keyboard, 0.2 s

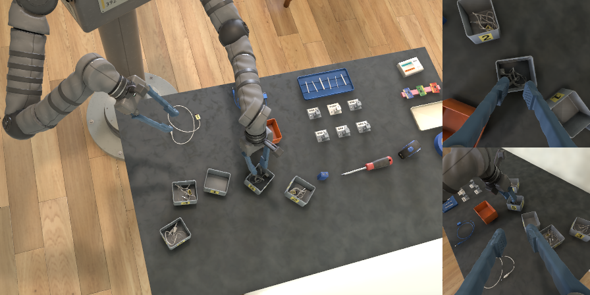R -34 1128 496, 76 61 -23, -30 0 -95, 36. L 260 1327 429, 20 93 -32, -84 0 -54, 26. Camera 2226, 10 93 35, 99 -10 0

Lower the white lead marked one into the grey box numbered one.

R> a18 s14 e2 L> a18 r5 w23 k1 e1 l1
